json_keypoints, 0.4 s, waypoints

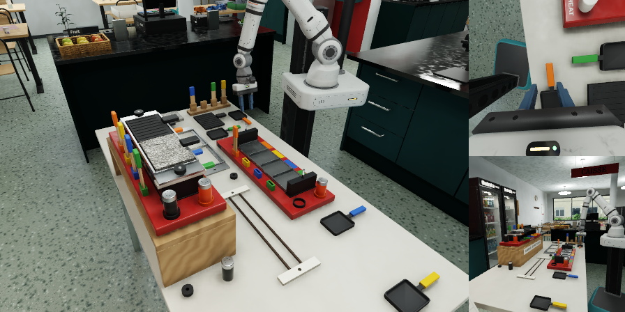R 34 -359 75, 20 6 -98, 29 -96 0, 39. Base. Camera 1370 -705 719, -81 17 -56, 21 98 0
{"arm": {"points": [10.4, -366.3, 192.1, 25.7, -330.9, 74.7, 42.9, -387.5, 74.8]}, "base": [0.0, 0.0, 0.000]}

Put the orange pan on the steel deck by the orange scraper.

{"arm": {"points": [17.3, -375.2, 137.3, 31.6, -339.5, 19.8, 50.3, -395.6, 19.9]}}
